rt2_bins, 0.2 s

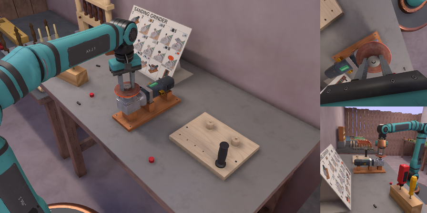R 398 381 176, 0 0 -100, -96 -27 0, 33. Base. Camera 341 -538 810, 16 76 -63, 98 -20 0

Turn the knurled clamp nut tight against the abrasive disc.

0 128 128 128 128 128 49 203 128 128 128
